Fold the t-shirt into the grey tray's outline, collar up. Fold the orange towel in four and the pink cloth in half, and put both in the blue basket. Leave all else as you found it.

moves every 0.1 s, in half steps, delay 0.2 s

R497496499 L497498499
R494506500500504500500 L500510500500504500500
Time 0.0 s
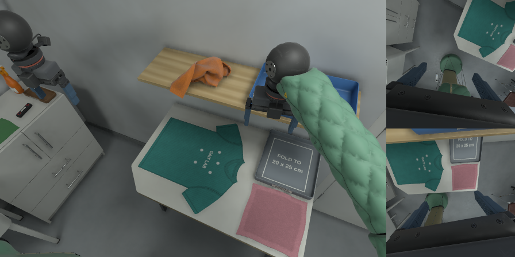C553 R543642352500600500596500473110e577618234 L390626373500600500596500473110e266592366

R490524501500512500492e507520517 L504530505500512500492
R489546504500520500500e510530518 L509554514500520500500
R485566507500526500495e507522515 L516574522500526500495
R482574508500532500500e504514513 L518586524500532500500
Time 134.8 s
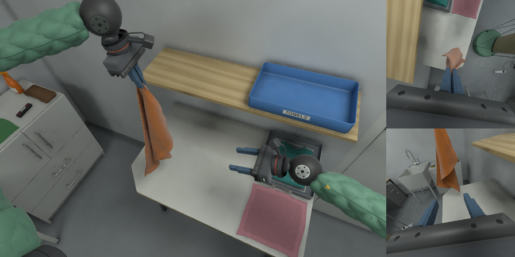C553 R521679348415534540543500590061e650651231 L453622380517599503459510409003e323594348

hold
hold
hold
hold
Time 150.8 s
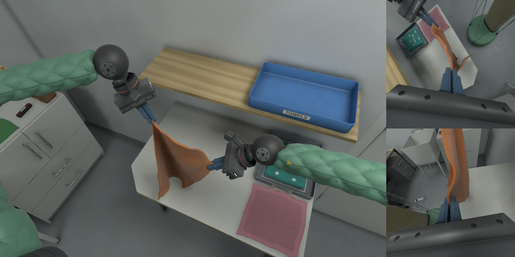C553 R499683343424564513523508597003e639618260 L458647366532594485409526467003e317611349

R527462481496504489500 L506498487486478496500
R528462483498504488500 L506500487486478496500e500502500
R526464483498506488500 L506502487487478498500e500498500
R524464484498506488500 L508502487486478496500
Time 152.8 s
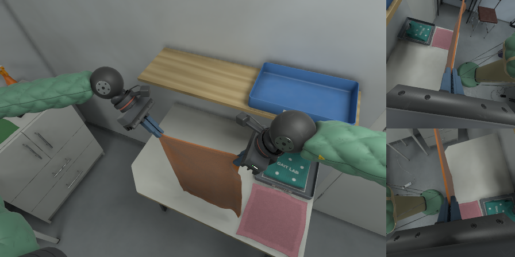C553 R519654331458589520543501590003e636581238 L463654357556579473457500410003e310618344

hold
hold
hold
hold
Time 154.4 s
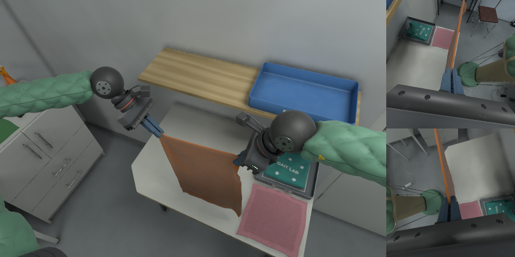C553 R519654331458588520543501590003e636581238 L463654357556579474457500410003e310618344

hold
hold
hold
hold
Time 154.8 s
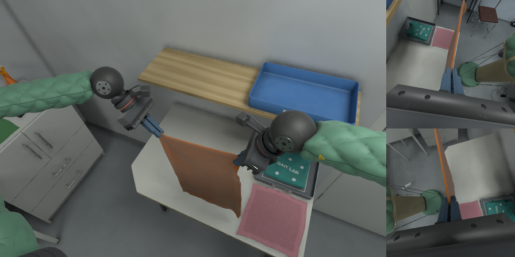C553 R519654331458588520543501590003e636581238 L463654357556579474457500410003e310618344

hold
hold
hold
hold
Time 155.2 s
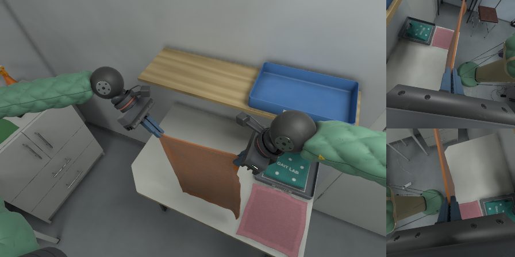C553 R519654331458588520543501590003e636581238 L463654357556579474457500410003e310618344

hold
hold
hold
hold
hold
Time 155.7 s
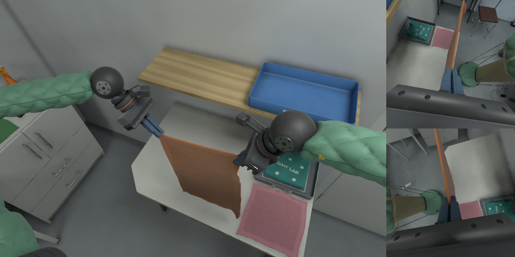C553 R519654331458588520543501590003e636581238 L463654357556579474457500410003e310618344

hold
hold
hold
R498504488498500501500 L496498489498500501500
R496512480497500503500 L491500480494500502500
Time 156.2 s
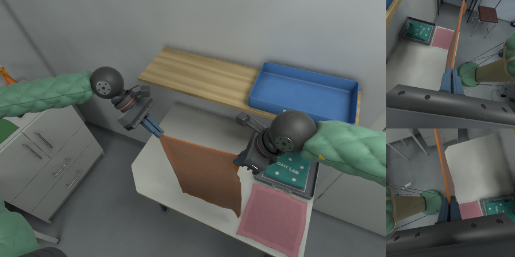C553 R519654331458588520543501590003e636581238 L463654357556579474457500410003e310618344

R491522473495500504500 L488506475493500504500
R490530470493500504500 L489512472493500504500
R493538477494500502500 L491520478495500504500
R498542486 L496528487
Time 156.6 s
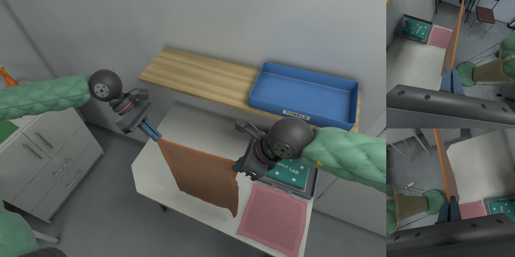C553 R518658327456588516543504590003e637583238 L461655353555578470457496410003e309620342

R503544497 L501534497
R506544506502500499500 L504540505504500499500
R508542512506500498500e499512521 L507542510506500498500e509504510
R510540511506502498500 L509542514506498498500e513500513
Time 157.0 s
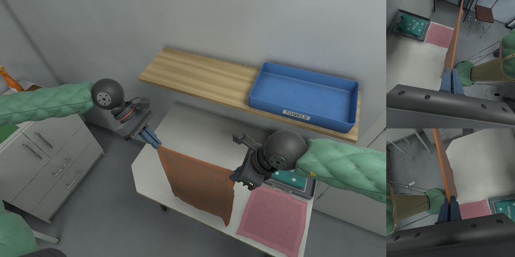C553 R517668326456588515542506590003e637586241 L461662352554578469457494410003e308622342

R511536515506502498500 L510538518506498498500
R512536519505500496500 L511538522506500498500
R514536525 L512536525
R517532528504500499500 L514532529504500499500
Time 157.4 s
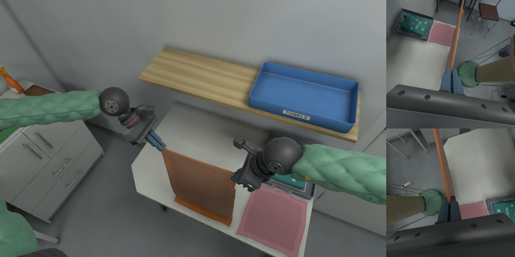C553 R519677330457588518543502590003e637589244 L463672356556578472457498410003e309623343

R517530528 L516530531
R517528528504502499500 L516528529504498499500
R517528528506502498500 L516526529506498498500
R516526529506500498500 L516526531e528496527
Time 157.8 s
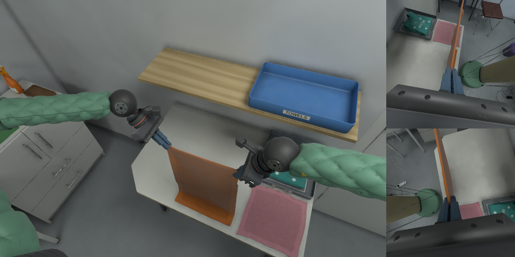C553 R522685337458588520542500591003e637593249 L466680363556578474457501410003e312625347

R516526531 L517526532504500501500e535494531
R518526530504500499500e493516525 L517524532506500500500e530498528
R519526532506502498500e493514525 L517526532e528502527
R516526531506502498500 L516526531504500499500e528506527
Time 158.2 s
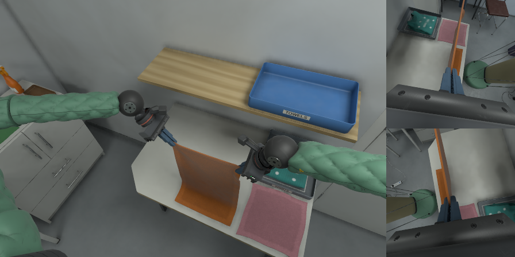C553 R526692344459588522542497591003e637597253 L470687370557579476457504410003e317624351

R517530528503500497500 L514530529506500498500e531506526
R517530528505500496500 L514530531506498498500
R517528528506500498500 L516528529506498498500
R517528528506500498500 L516528531506500498500
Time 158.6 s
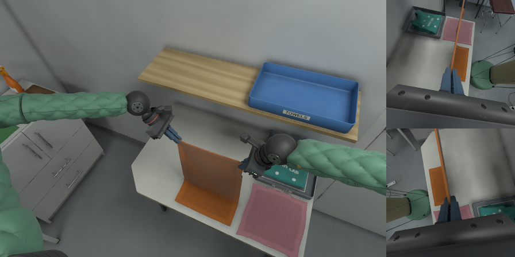C553 R529699351460588525542494590003e636599257 L473694378558578479457507410003e321625355

R517530528506502498500 L516528531506500498500
R516530529506502498500 L516530531506498498500
R516528529506500498500e492522528 L516528529506500498500e531506524
R516528529506500498500 L514528529506500498500e533506525
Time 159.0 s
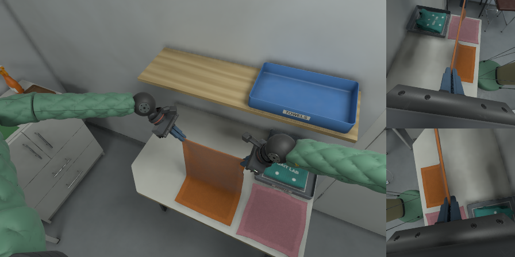C553 R533707358462588528543490590003e635604261 L477701385559578481457511410003e326627359

R518530530505500496500 L516528529506498498500e531510524
R517530528507500496500 L516528529506498498500e535514524
R518530530508500498500 L516530531506500498500e535516524
R516528531506500498500 L514528531506500498500e533516523
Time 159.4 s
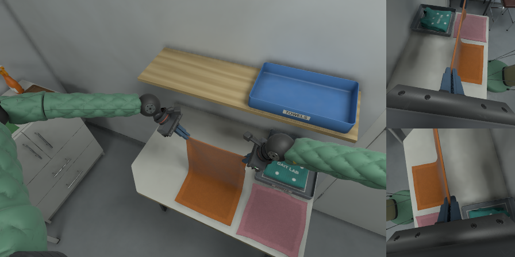C553 R536714366463588531542486590003e634607266 L480709392561578484458515410003e330629363

R515524527506502498500 L513524527506500498500
R514522523506502498500 L512522524506500498500
R511518515506500498500 L510518518506498498500
R507510510 L508510512
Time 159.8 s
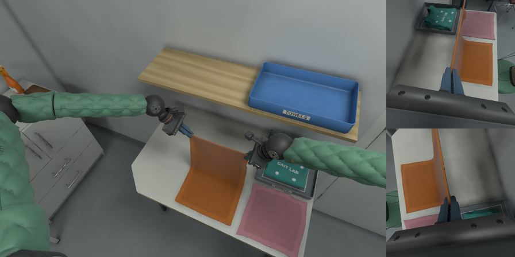C553 R540721373465587535542482589003e632611269 L483716399562577486458518411003e335631366

R506502504 L503502503
L500496500502500499500
hold
hold
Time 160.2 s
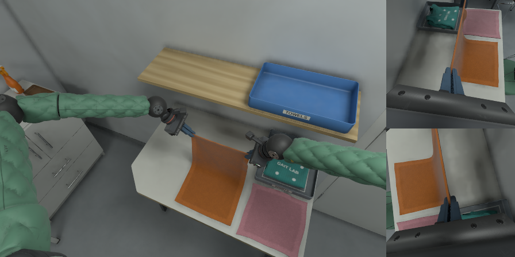C553 R541723376465586536542480589003e632613271 L485718402563577488459520411003e337633368

hold
hold
hold
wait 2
R500498494 L498498494
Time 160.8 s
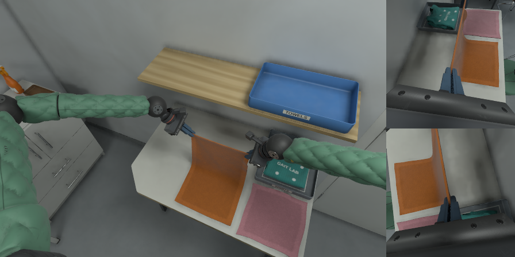C553 R541723376465586536542480589003e632613271 L485718402563577488458521411003e337633368

R498500488e501516504 L496500487
R494504481e506532500 L493504479
R491510471502500499500e514546491 L490508468
R490514463e517556486 L485512461502500499500
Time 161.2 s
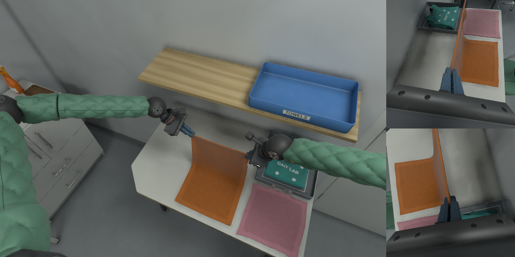C553 R541724375465586536542480589003e632614271 L484718401563577488459521411003e336633367

R487516460504500499500e518564484 L484516457504500499500
R488516462e517566482 L484516457
R488518462504500499500e517566480 L484518457504500499500
R488520464504500499500e513570481 L485522459504500499500
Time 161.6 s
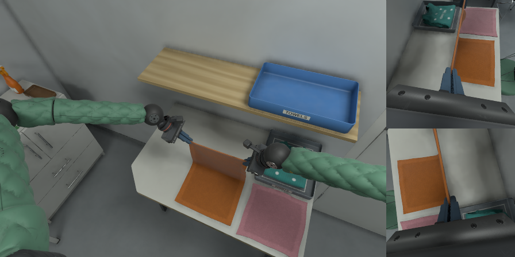C553 R538727368466586537541478588003e637624266 L481722394564576489459522412003e333634365

R489520466506500498500e512570479 L486522463506500498500e504508501
R489522466506500498500e508568480 L486524463506500498500
R489524466506500498500e507586475 L486524463506500498500
R487524466508500498500e509600463 L486526463506500498500
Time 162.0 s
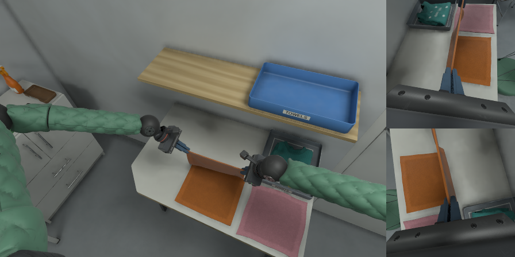C553 R535732361467586540541475588003e641638260 L478727385565576491459525412003e329635362

R490524468508500498500e503600463 L488526464508500498500
R492526469507500496500e499594465 L488530464508500498500
R492528469509500495500e497588463 L487530466508500498500
R490526470510500497500e493578466 L488528468508500498500
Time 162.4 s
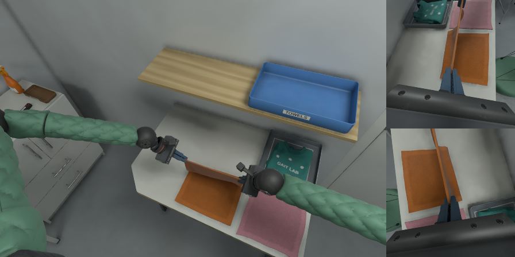C553 R532737354469585543541471587003e643657252 L475733377566575495460530413003e326637360

R488526470508500498500e493572466 L487530466508500498500
R490528470508502498500e491568467 L487530466508500498500
R490528470508500498500e490562468 L487530466508500498500
R490528468508500498500e490556468 L488530468508500498500
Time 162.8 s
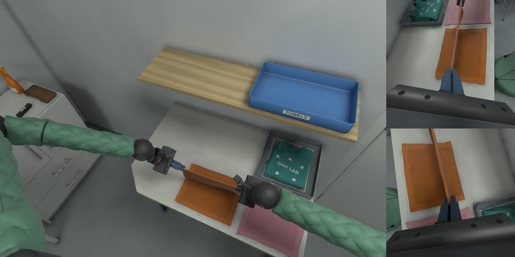C553 R530744348471583548540465585003e642675243 L472740371568573499460535415003e323641358

R488526470508500498500e489550472 L490530468508500498500
R488526470506500498500e487550473 L489532466506498498500
R488528470505500496500e487548473 L488532468506498498500
R490528470505500496500e486544471 L486530471506500498500
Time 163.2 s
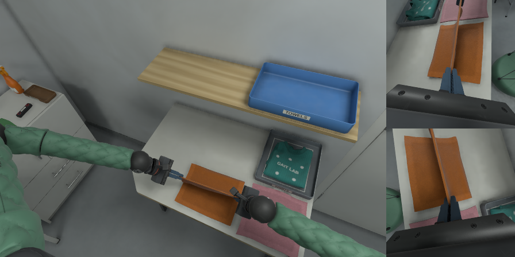C553 R527751341473581552539460583003e640688235 L469748364569572502461540417003e320648355

R490528470506500498500e486544469 L488532470506500498500
R488530470508500498500e484550463 L488534468506500498500
R489528472508500498500e479556461 L488532470505500496500
R489528472506500498500e475558455 L489532472505500496500
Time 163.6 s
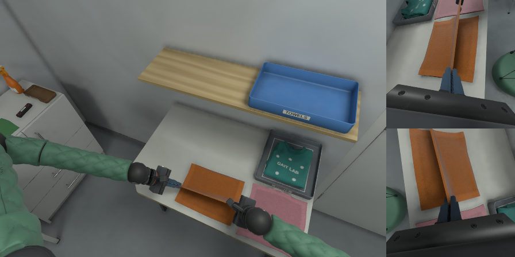C553 R525758335474580555538456581003e637698228 L466755357570571505462544419003e317656351

R489528472506500498500e475554455 L490532474506500498500
R490524476506500498500e474548460 L491528478506500498500
R494518481e479538469 L493522483
R496512487e484526478 L494514489
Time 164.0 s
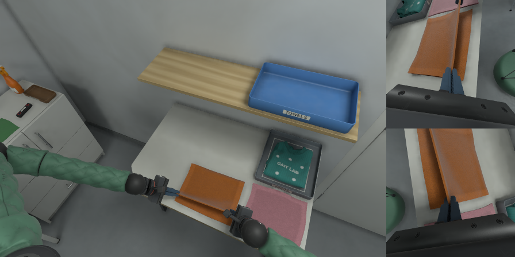C553 R522764330475578558537453580003e632710217 L464762352572569507463547420003e314664347

R499506492502500499500 L498506492503498501500
L499502496
R501498497 L499498498502500499500
hold
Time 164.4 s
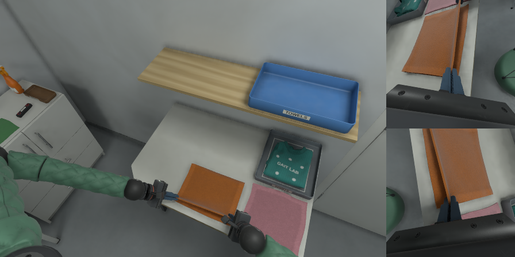C553 R521768327476577559537451579003e629716211 L463767349573568509463549421003e313667345

hold
R498496492502500499527e494508496 L498496494501500502527
R496492487499500498530e490516489 L497494490501500502530
R499482484496496495500e491514492 L493484490502502506500
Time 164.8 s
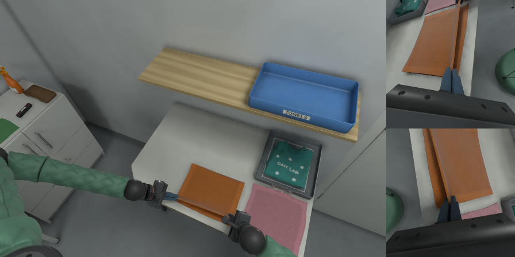C553 R521768327476577559537451579003e629716211 L463767349573568509463550422003e313667345

R500472481493490490517e494510500 L490470489502506512517
R501456479489484485500e493508511 L489456487504508520500e504464513
R501450479488480481500e498498528 L487452485506512525503e504466513
R500464481487476479500 L487466487505516528500e513472521
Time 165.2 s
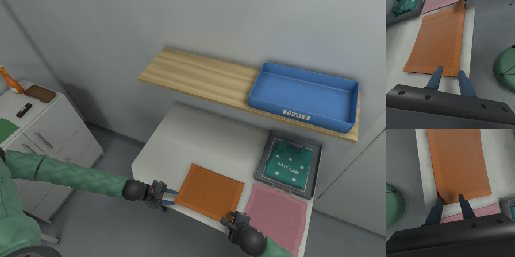C553 R520766324477579557534451581038e627719209 L461765348571570509461549422038e313664345

R503480489487474479504 L493482492506516525500e526480529
R502492493487474479500 L499494498507518523500
R500500494488472481500 L503498503507520523504
R497500497486472483500 L506500506507520523500
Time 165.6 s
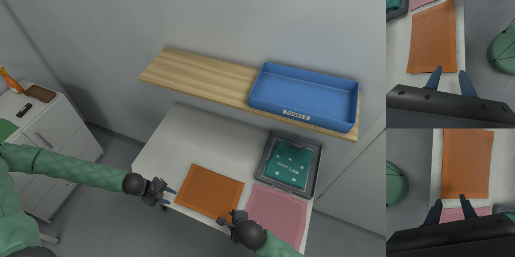C553 R521757320481588544510457590042e628716217 L458757345555583505443543430041e314657348

R497500497486472483504 L511500507507520523500
R497500499489472485500 L514500510507520521500
R494500500489470485500 L518500515507522521500
R494500502489470485500 L521500520506524519500
